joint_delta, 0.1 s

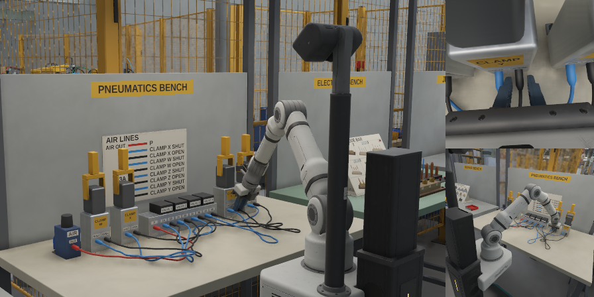R joints 24 43 91 33 22 -53, 715 -239 48, 50 0 -86, 2 -100 1, 24. Torso joints 479. Base. Camera -955 1321 633, 74 -65 -15, -66 -75 0

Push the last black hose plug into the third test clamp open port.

R501493503494504505500 B500500500
